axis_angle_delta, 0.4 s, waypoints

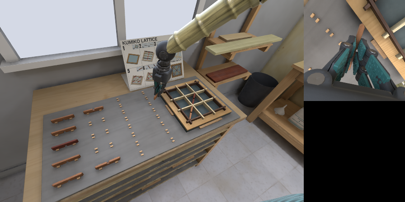R 697 -253 106, 0 1 -100, -90 -43 -1, 7. Base. Camera 268 131 621, 54 -43 -72, -55 -83 8

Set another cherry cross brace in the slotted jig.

position: -1.3 -10.5 -0.9; rotation: -0.04 0.00 1.00 10.4; gripper: 0.0
base: 0.0 0.0 0.0
